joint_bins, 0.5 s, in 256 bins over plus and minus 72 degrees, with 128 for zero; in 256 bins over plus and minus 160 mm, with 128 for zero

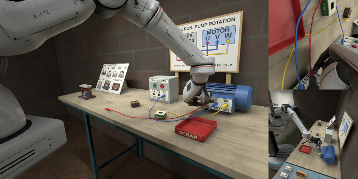R joints 43 60 70 -103 -44 2, 746 -471 834, 64 -51 -57, 33 86 -40, 0, tips 24 52 154, 26 81 156, 9 64 89, -14 61 79, -31 59 72. Torso joints 547. Base. Camera -79 -462 1111, 88 43 -22, 42 -90 -8

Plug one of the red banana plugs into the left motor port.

127 131 121 125 127 134 0 129 133 125 129 124 125 128 128 128 128 128 128 128 128 128 128 128 128 128
